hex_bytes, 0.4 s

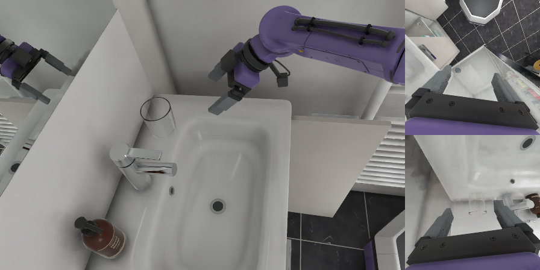R -45 496 477, -69 73 5, -1 6 -100, 94. L 299 332 -87, 0 100 0, 55 0 -83, 94. Camera 1441, -12 81 58, 99 15 0

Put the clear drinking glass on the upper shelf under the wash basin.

6C5900A2E892675926000800800800800800800000
